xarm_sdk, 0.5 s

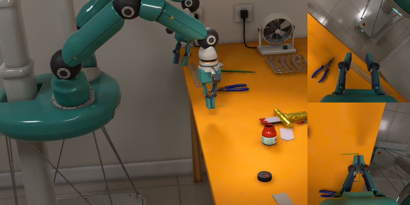R 553 -278 63, 0 -6 -100, -99 -17 1, 1. L 476 60 115, -24 -20 -95, -65 76 0, 40. Camera 368 -1913 766, -1 92 -38, 100 -2 -7
right.set_servo_cartesian([552.8, -278.2, 62.8, 179.3, -3.3, -80.1])
right.set_gripper_position(5)
left.set_servo_cartesian([476.1, 60.5, 115.2, -179.9, -18.2, -139.4])
left.set_gripper_position(354)

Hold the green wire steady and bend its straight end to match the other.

right.set_servo_cartesian([551.4, -310.9, 22.7, 179.8, -4.8, -95.7])
right.set_gripper_position(0)
left.set_servo_cartesian([475.5, 62.3, 114.8, -180.2, -18.0, -139.4])
